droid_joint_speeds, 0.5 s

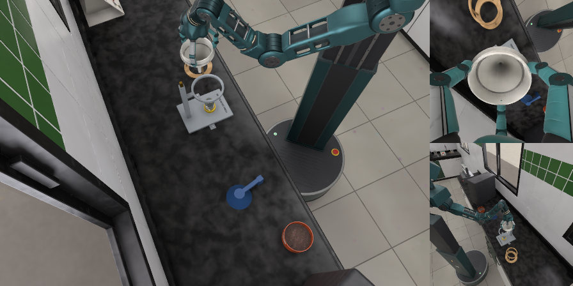R joints 74 51 89 -23 -104 -157, 191 -532 336, 0 0 -100, 33 94 0, 105, tips 0 -64 153, 50 29 153, -52 30 152. Torso joints 842. Base. Camera 871 -176 1227, -37 -18 -91, -35 94 -4

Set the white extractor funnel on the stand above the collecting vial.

[-0.15, -0.46, 0.16, 0.09, 0.31, 0.03, 0.39, 0.000, 0.000, 0.000, 0.000, -0.002, 0.001, 0.000, -0.002, 0.000, 0.000, 0.000, 0.000, 0.000]
